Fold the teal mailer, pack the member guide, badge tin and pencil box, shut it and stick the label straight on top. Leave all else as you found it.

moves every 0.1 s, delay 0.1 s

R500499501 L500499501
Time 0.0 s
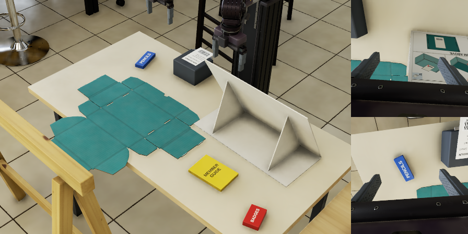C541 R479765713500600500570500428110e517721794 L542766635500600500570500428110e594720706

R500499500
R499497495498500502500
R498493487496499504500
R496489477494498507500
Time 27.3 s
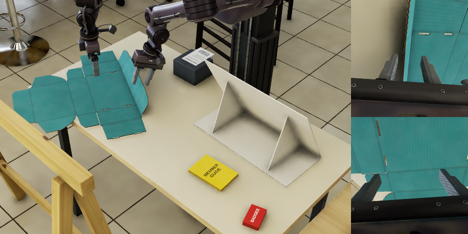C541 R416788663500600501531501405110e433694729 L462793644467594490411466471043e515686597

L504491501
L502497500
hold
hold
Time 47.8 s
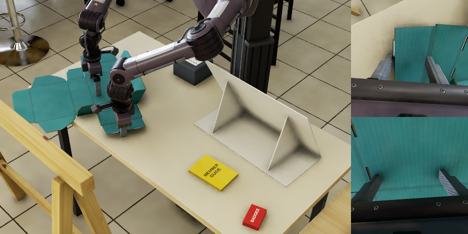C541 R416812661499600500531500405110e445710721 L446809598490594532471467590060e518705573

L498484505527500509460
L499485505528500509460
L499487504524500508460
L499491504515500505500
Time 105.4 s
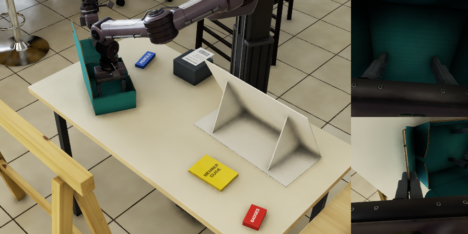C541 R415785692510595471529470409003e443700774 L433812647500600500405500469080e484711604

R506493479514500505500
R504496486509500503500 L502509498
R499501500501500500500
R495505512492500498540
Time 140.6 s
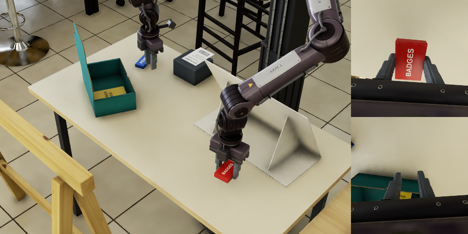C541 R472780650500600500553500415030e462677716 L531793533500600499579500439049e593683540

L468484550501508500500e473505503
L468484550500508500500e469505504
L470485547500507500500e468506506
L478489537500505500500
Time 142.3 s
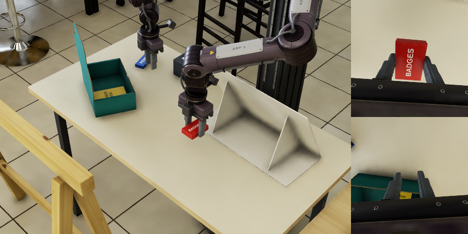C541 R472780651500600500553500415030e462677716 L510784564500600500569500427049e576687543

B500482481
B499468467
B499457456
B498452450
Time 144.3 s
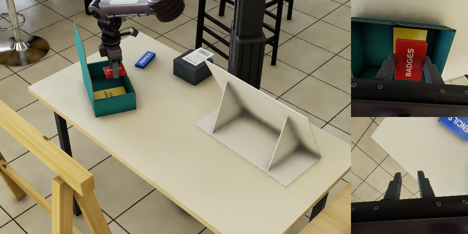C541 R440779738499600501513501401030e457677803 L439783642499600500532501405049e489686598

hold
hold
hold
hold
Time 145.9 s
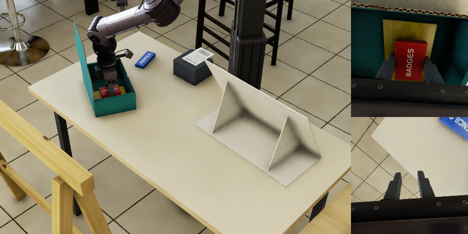C541 R438780740500600500513500401030e457677803 L432806641500600500532500405049e485696608

L501505500500500500510
L501501501501500500509
hold
hold
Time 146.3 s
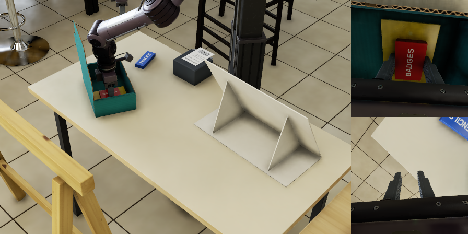C541 R438780740500600500513500401030e457677803 L432809641500600501532501405049e485697608

L501499500
hold
hold
hold
R500500509 L501491500
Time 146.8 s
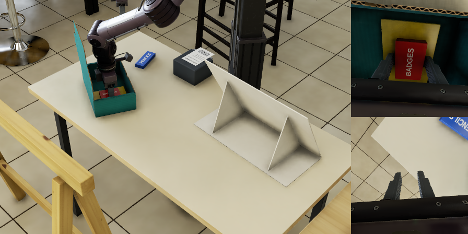C541 R438780740500600500513500401030e457677803 L432808641500600501532501405058e485697608

R498500519 L501481500e498490494
R497500533 L501468501e499485489
R495500541 L503459503499501500504e500483487
R496500536499500500500 L505461508499507500500
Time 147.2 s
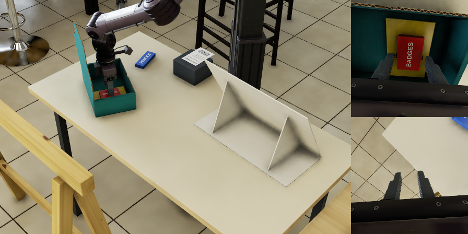C541 R437780753500600500513500401030e463675812 L432796641500600500531500405058e486691603

R498500525 L508468516500515500500
R499500512 L513480526500525500500
L516490534500533500500
L519497541500539499500
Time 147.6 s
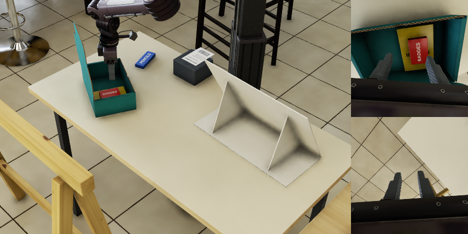C541 R436780759500600499513499401030e466674816 L436786650499600500503500400062e485688601

L521499544500542499500e483501518
L522499545500543500500e482500520
L521500544500543500500e482501523
L521503543500542500500e482503527
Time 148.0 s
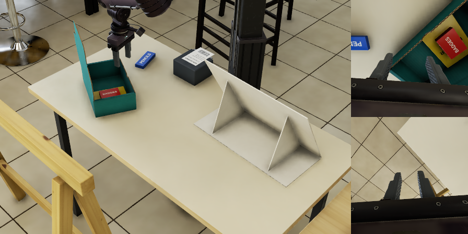C541 R436780759500600500513500401030e466673816 L446786672500600500436500423062e477688611

L520505541500541500500
L519509538500539500500
L518513536500538500500
L517517534500537500500
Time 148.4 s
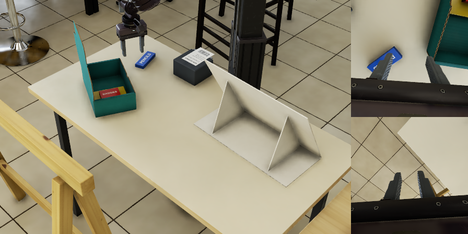C541 R436780759500600500513500401030e466673816 L453790687500600500405500467062e472690620

L516519532500537500500e489505534
L515520530500536500500e490504535
L514519529500533500500
L511515522501525500500
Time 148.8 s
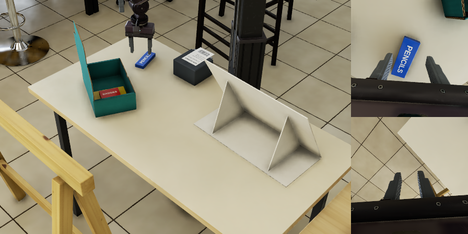C541 R436781759500600500513500401030e466674816 L461799703500600499404500528062e467694639

L508509514501517500500
L504504506500509500500
L502501501
hold
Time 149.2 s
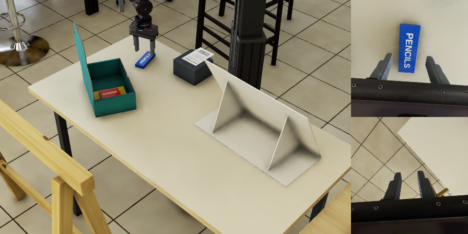C541 R436780759500600500513500401030e466674816 L463802708500600499410501544062e466694644

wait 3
L501499499
L501499498
hold
hold
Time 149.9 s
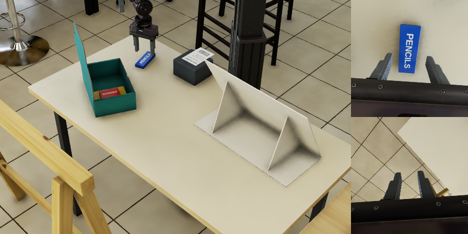C541 R436780759500600500513500401030e466674816 L463802707500600499410501543062e466694644

hold
R502499499 L502508498
L502516498
R501499499 L502519498
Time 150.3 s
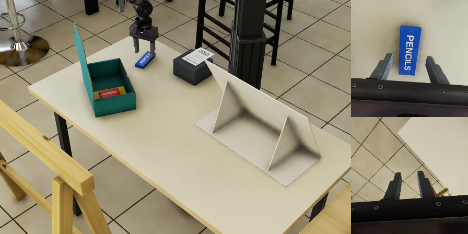C541 R436780759500600500513500401030e466674816 L463806707500600499410501543062e467696644

L501518498
L501514499
L501509499
hold
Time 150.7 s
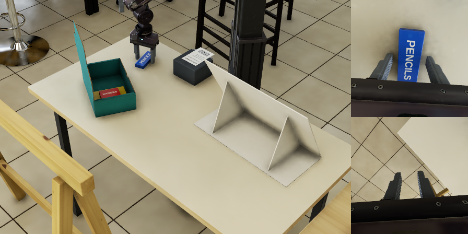C541 R436780759500600500513500401030e466674816 L463812706500600499410501543062e469699646

hold
L501500500
L501500500500500500473
hold
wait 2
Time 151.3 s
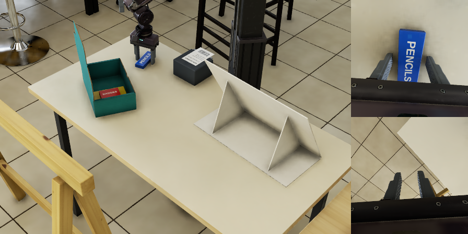C541 R436780759500600500513500401030e466674816 L463812706500600499410500543058e469699646

hold
hold
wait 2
L502500499500500500495
hold
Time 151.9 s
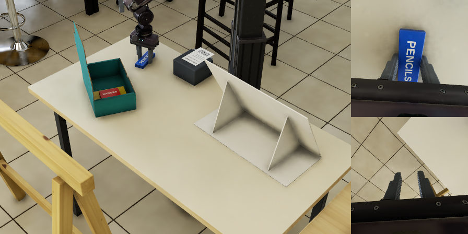C541 R436780759500600500513500401030e466674816 L463812707500600499410500543039e469699646

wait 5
L501489498500499500500
L500477497500496500500
L495471492500487500500e494487485
L491469487500477500500e496488480
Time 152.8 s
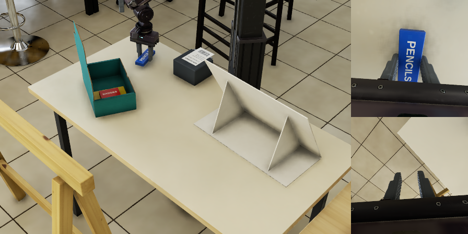C541 R436780759500600500513500401030e466674816 L463808706500600499409500541039e468698644

L487470482500467500500e501492475
L484473479500460500500e504495474
L483476477500457500500e506496475
L483479476500456500500e507497477
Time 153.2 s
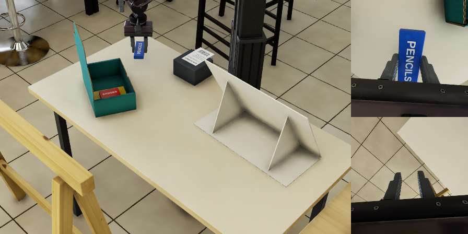C541 R436780759500600500513500401030e466674816 L456794698500600500401500486039e469693630

L482483475500457500500e507498479
L481488474500457500500e508499481
L479493472500457501500e508499483
L478497471500457501500
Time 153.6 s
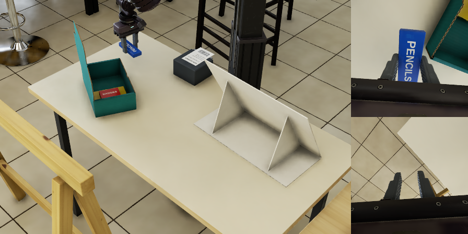C541 R436780759500600500513500401030e466674816 L447787687500600500431500428039e473692621

L477498470500457500500
L477499470500457500500
L478500470500458500500
L479499471500459501500
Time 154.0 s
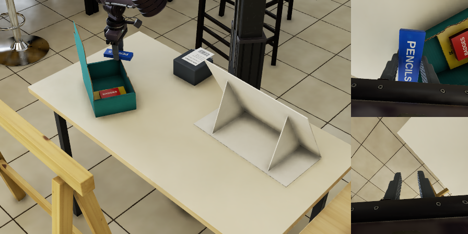C541 R436780759500600500513500401030e466674816 L436787674500600500490500401039e477694616

L484499478500468501500
L490499485500479500500
L496499493500490500500
hold
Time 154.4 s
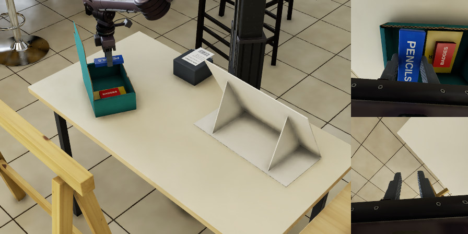C541 R436780759500600500513500401030e466674816 L430787666500600500530500405039e478694614

hold
L501499500
hold
L498501499
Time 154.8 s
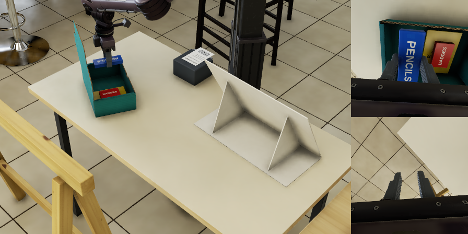C541 R436780759500600500513500401030e466674816 L430787665500600500532500405039e478694614

L493505498
L490512498
L491520498e494503513
L494527498e495506515
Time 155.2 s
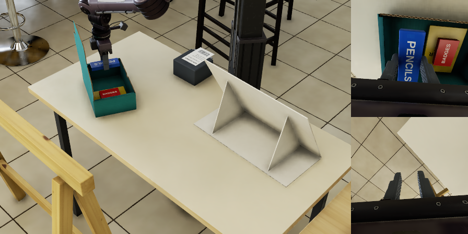C541 R436780759500600500513500401030e466674816 L426792665501600500532500405039e476695618

L497532498e498510516
L500533499e500511516
L501527500
L501520499
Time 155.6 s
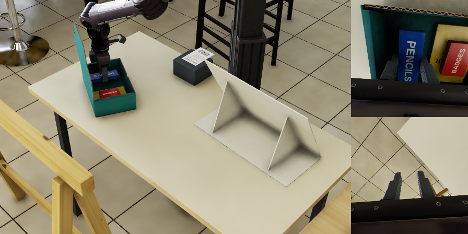C541 R436780759500600500513500401030e466674816 L424806664500600500532500405039e476700625

L500514499
L500509500
L501506499
L502503499500500500510
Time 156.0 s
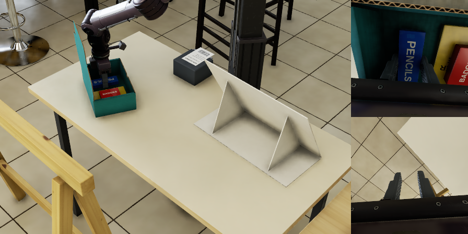C541 R436780759500600500513500401030e466674816 L424811664500600500532500405039e476701627

L502501500
hold
hold
hold
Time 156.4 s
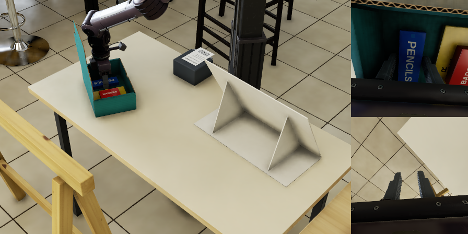C541 R436780759500600500513500401030e466674816 L424812664500600500532500405049e476702628

hold
R495497490497494502503 L501491499
R487494478494486504500 L501481499
R478491463489476507500 L501468499
R471489451485467509500e489497489 L502458498
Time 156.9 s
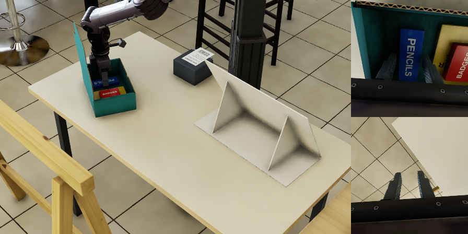C541 R430778750495599489533491406032e465673815 L424804664500600500532500405049e476699623

R468487446483463510500e485497484 L504454496501503501500
R467485444482462510500 L509454492502506501483
R468485445482462510500 L517456485502512501500e510479467
R469485445482462510500 L524457478503519502500
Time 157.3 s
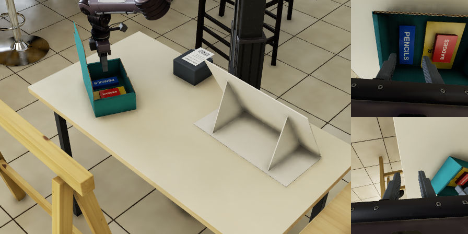C541 R415773726496592460580479444033e458673806 L428784661498600502522502403043e479691610

R470486445482462510500 L532460472504525503500
R471485446482463511500 L536461469505528503500
R473486449483464510500 L535463468505528503500
R476488453485467509500e480498427 L532465469504527503500
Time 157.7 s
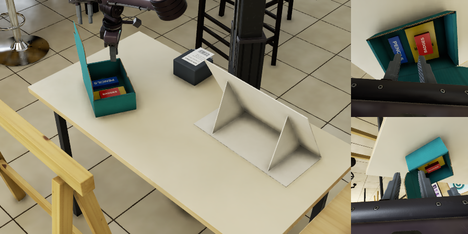C541 R402767703513578439599485502033e448674785 L442766648495599510483509402032e496680590

R480488463487473508500 L524469468504527503500
R485490476491481506500 L514473466504528504500
R493495489495490503500 L500480464504528505500
R499497498 L487486462504527506500
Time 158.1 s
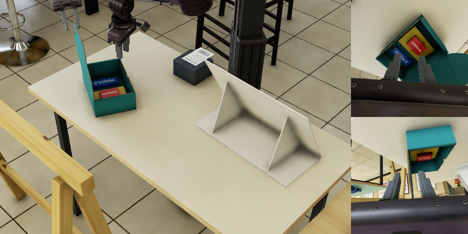C541 R395764690526571435594496534033e445675762 L447755632494598518443511418032e512670581

L475492460504527507500
L467497459503527507500
L463499458503526507500
L464499459503525508500
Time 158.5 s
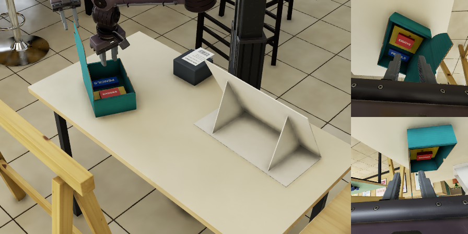C541 R394764690526571434594497534033e445675762 L434753613493596526415508448032e509669582

L473499467502521507500e474499509
L483499478501514505500
L491498489500507503500
hold
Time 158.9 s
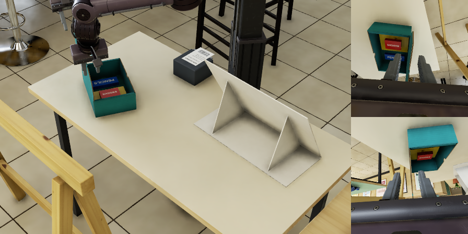C541 R394764690526571435594497533033e445675763 L424753602493595531405503469032e502669584

hold
hold
L501499501500500500500
hold
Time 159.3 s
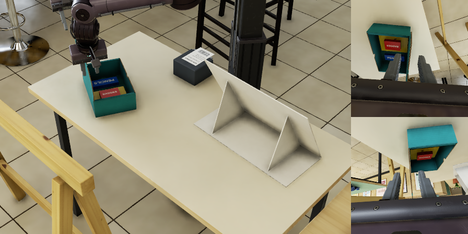C541 R394764690526571435594497533033e445675763 L424753602492595531405503469032e502669584

R502499502
R503499503
hold
hold
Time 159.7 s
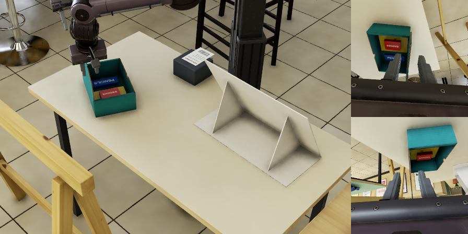C541 R394764690526571435594497533033e445675763 L424753602493595531405503469032e502669584

hold
R503502499 L501505503
R504506495 L501511505
R507510490499500500500 L500519508499501499500
